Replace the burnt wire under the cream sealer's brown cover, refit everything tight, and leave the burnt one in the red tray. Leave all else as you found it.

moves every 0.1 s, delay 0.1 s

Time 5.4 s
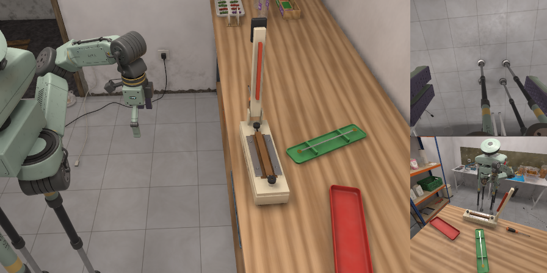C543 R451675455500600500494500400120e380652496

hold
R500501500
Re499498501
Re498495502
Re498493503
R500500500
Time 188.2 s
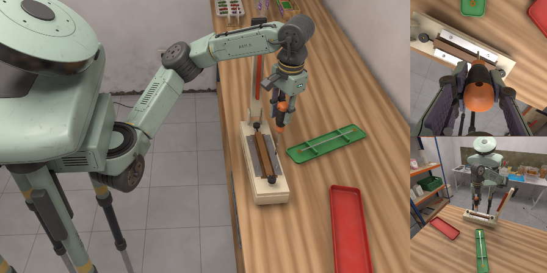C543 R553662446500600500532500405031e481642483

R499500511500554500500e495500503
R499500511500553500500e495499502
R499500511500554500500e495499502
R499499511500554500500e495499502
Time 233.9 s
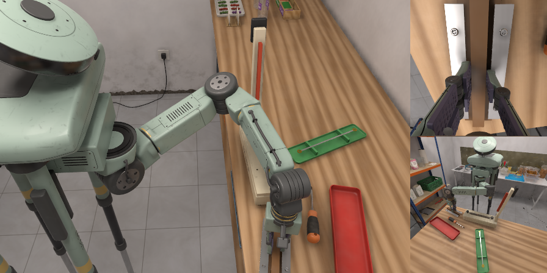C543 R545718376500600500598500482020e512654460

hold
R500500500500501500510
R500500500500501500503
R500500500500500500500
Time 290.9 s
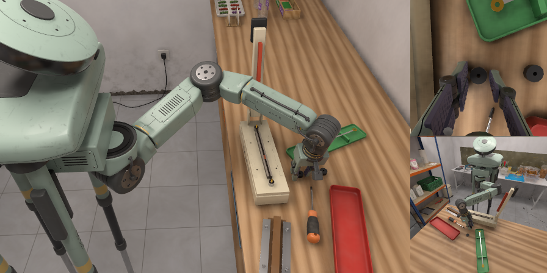C543 R574718440498596528600500507034e501653473

hold
R500490500
R500478500500500500482
R499463500
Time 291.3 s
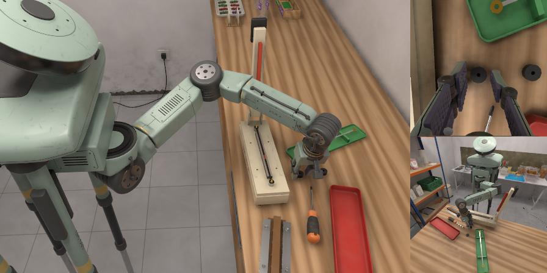C543 R574715440498596528600500507034e501652473

R498454499e494477494
R492451494501504501500e493473492
R484455487502508503500e492476493
R471475478503514505500e492483497
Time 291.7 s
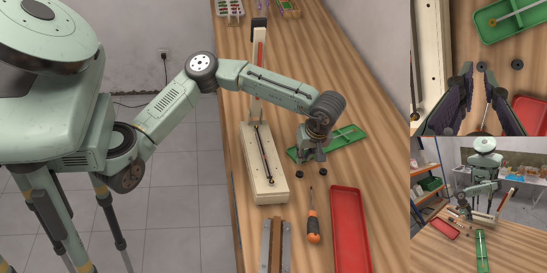C543 R571693437498596529600502501016e497641470

R461494470504519507500e492489501
R457504468504521508500e495493500
R461505470504519508500e498495498
R468505476503515507500e501497497
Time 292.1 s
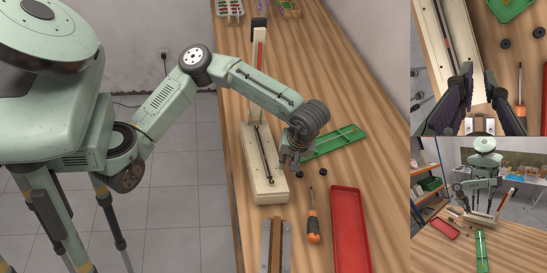C543 R555692426498594535597511476016e495638470

R478504484502510505500e502498497
R490502492501505503500
R497501497
hold
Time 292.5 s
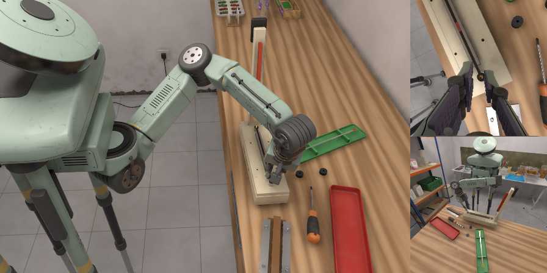C543 R548693420498592538592517464016e495636469

hold
R500508504
R499515507
R499517507
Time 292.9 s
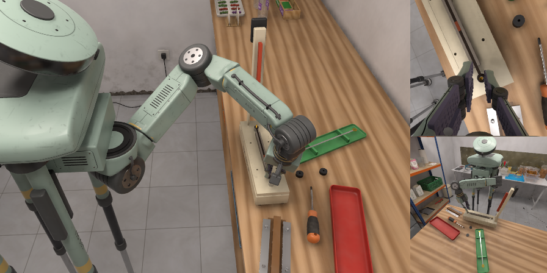C543 R547696421497593538592517464016e495637470

R499515506
R499513505
R500510504
R500507503
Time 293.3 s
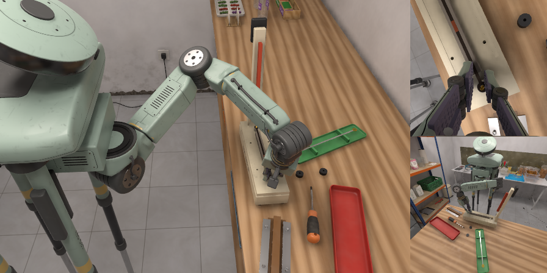C543 R547701423497593538592517465016e495640472

hold
R500500500
R500500500500500500484
hold
hold
